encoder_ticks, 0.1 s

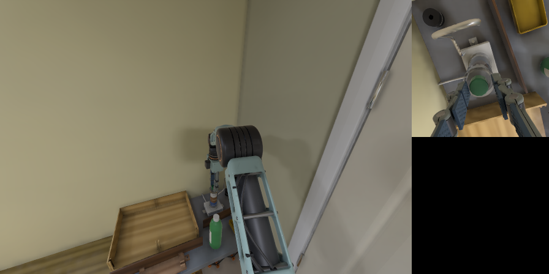R joints -2 39 -6 78 4 63 76, 613 -21 191, 1 0 -100, -99 -16 -1, 37. Torso joints 442. Base. Camera 11 121 740, 91 -14 -38, -15 -99 0
2026,2496,1977,2933,2097,2761,2910,37,442,0,0,2048

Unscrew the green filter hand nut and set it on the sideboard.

1980,2501,1906,2932,2146,2766,3181,37,442,0,0,2048
